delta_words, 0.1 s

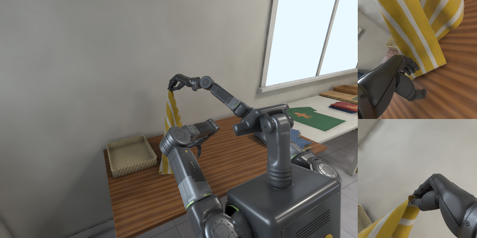R -62 275 1043, -71 62 33, -56 -79 26, 0, tips 16 37 125, 21 51 126, 4 49 126, -13 47 121, -28 49 109. L 46 628 872, 0 100 0, 97 0 -25, 57, tips 15 -11 124, 21 -83 125, 4 -82 125, -12 -82 122, -28 -85 109. Base. Camera 701, -2 41 91, 100 5 0

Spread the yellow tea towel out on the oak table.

R left 3 up 20 near 1 tipaway 1 cw 2 tipleft 2t506545473i497474486m501485491r500500500l500500500 L right 0 open 1t500500500i500500500m500500501r500500500l500500501 B500500500
